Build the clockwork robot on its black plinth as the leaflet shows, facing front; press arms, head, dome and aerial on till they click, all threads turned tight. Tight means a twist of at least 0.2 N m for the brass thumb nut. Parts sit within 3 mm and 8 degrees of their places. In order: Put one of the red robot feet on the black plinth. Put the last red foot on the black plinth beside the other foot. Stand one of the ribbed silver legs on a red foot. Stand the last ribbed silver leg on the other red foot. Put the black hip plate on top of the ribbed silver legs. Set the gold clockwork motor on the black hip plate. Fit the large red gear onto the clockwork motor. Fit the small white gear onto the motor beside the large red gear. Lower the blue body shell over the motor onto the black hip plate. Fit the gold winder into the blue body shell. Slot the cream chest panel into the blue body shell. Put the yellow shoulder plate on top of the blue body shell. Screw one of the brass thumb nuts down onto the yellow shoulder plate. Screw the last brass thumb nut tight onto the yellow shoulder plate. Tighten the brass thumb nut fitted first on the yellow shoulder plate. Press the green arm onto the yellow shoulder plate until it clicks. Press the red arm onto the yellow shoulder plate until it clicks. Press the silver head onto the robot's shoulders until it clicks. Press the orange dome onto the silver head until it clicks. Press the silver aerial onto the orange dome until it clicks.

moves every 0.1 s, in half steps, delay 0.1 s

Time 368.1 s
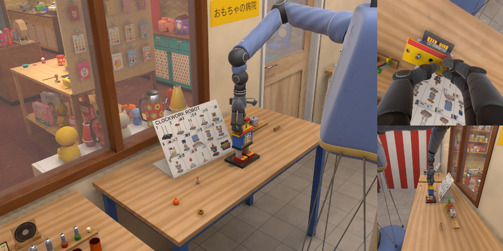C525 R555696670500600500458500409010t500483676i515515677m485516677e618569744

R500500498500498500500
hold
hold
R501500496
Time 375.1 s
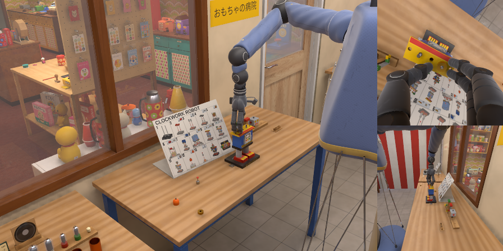C525 R555693670500600500465500406033t500472676i515528678m485527678e620567745

R494446480500492500500e493462494
R483452464500484500500e467462481
R467476434500474498500e432480467
R456504409500464498500e400500450
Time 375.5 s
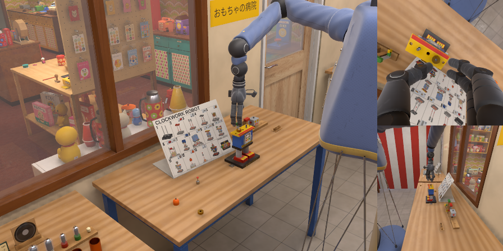C525 R552684664499600499473499404033t500472676i515528678m485527678e617561743

R449526395502456500500e386512438
R448538390500448500500e386520430
R450544391500442500500e389524425
R450546393500440502500e397528420
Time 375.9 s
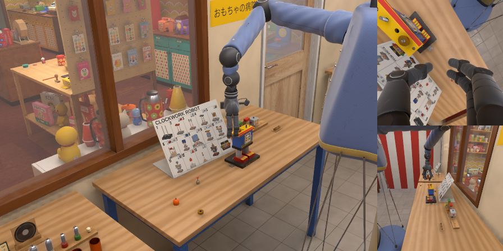C525 R541690642501600500509500400033t500472676i515528678m485527678e592563729

R450550391500436502500e403532418
R450552393500434502500e409536411
R449550395500434502500e416532408
R450550393500434502500e420526405
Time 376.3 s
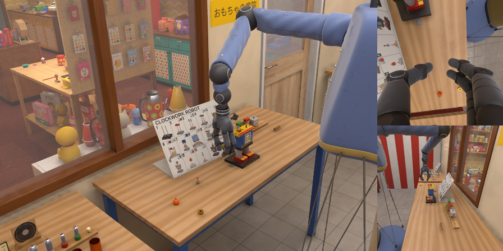C525 R527702616501600500561500421033t500472676i515528678m485527678e565571704

R452550393500436502500e426524400
R449550395500436502500e432526399
R449550395500438502500e437526396
R451552395500444502500
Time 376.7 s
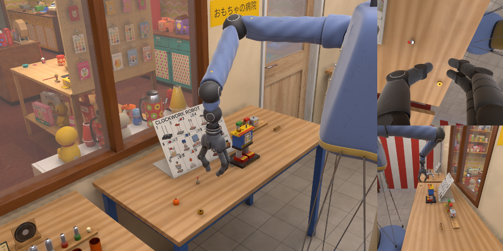C525 R516713593501600500591499460033t500472676i515528678m485527678e549576680

R451548397500450502500
R455544404500456502500
R462538420498468502500e470520414
R469532436498478502500
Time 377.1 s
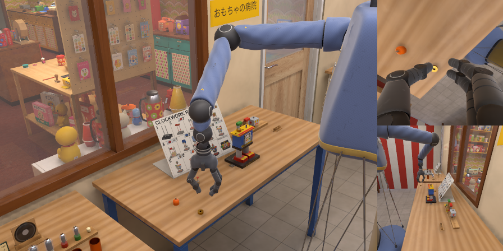C525 R505723572501600500600499492033t500472676i515528678m485527678e539582657

R477522454500484502500
R486516470500490502500
R493508486
R499504494
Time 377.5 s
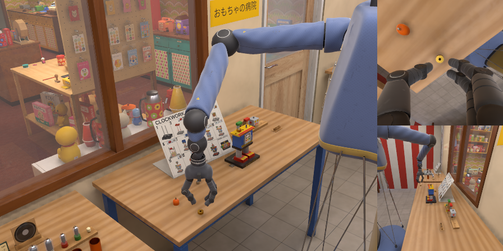C525 R501727565501600500600499501033t500472676i515528678m485527678e537584649

hold
hold
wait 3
R502502502
hold
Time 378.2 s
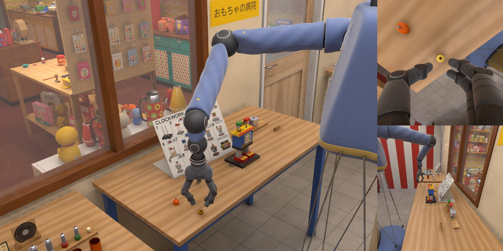C525 R501727565500600500600500500033t500472676i515528678m485527678e537585649

hold
R502500498
hold
R502504500
R499520504
R498538508
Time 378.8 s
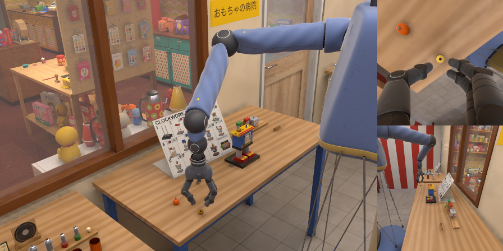C525 R501727566500600500600500500033t500472676i515528678m485527678e537585649

R499548506
R499550504
R500540502
R500524500e505528505
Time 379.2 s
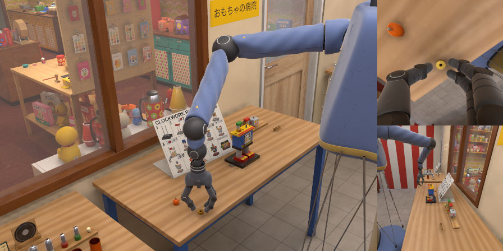C525 R501738567501600500600499500033t500472676i515528678m485527678e538593648

R502512498e505522507
hold
R502500498502500502500
hold
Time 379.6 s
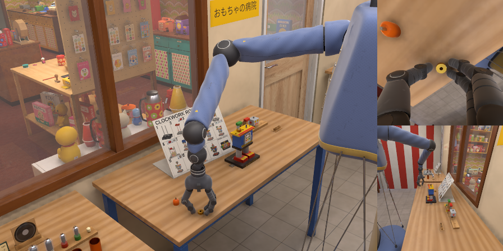C525 R501740567500600500600500500033t500472676i515528678m485527678e538596649

hold
R500502500
R500504500
R500506498
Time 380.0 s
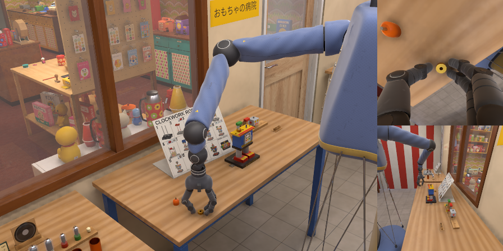C525 R501740567500600500600500500033t500472676i515528678m485527678e538595649

R500500498
hold
R502502500
hold
Rm500501500
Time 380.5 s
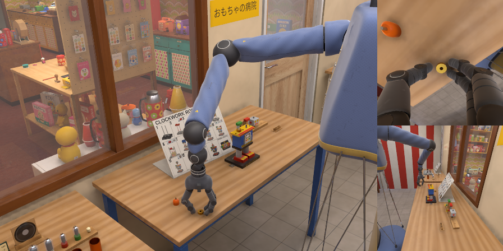C525 R501740567500600500600500500033t500472676i515528678m485527678e538596649

hold
Rt500503500i500498500m500496500
Rt500504500i500496500m500495500
Rt500504500m500495500
Rt500504500i500496500m500495500
Rt500504500i500496500m500495500
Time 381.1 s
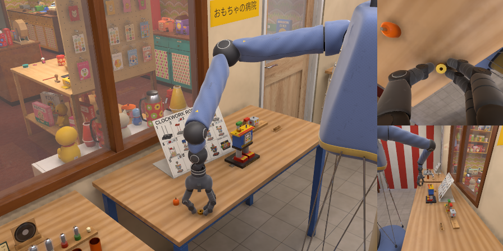C525 R501740567500600500600500500024t500476676i515524678m485522678e538596649

Rt500504500i500496500m500495500
Rt500504501i500496501m500495500
Rt500499500i500496501m500499500
R500502498i500496500m500500499
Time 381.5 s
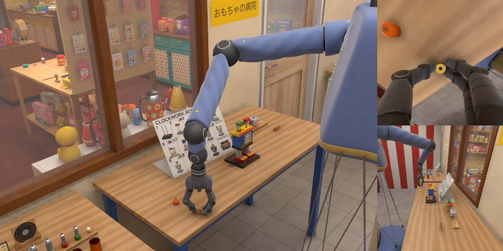C525 R501740567500600500600500500018t500479677i515519678m485520679e538595649

Ri500494499
Ri500494500
Ri500495500
Ri500501500
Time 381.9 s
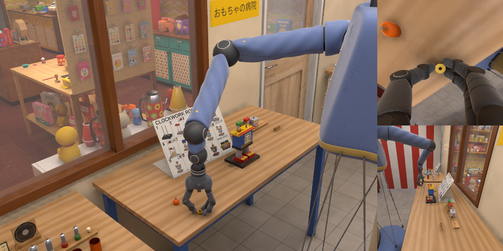C525 R501740567500600500600500500017t500477677i515514678m485520678e538596649

Rt500505498i500498498m500497499
Rt500509497i500495497m500494498
Rt500506498i500496498m500496499
Rt500506499i500495499m500495499
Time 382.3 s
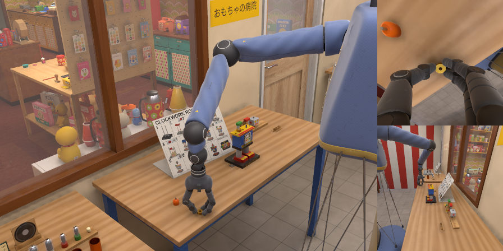C525 R501740567500600500600500500014t500479676i515514677m485519677e538596649

Rt500506498
Rm500495498
Rt500507498i500494498m500494498
hold
